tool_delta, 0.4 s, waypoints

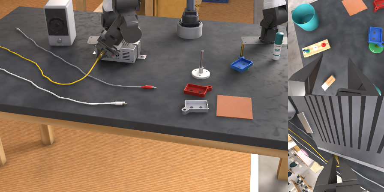R -160 615 1208, -59 80 -5, 80 58 -19, 10. L 490 553 1132, -25 83 -50, -71 20 68, 75. Camera 650, -1 54 84, 100 1 0

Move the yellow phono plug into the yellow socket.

R504500499500499500490 L500500500
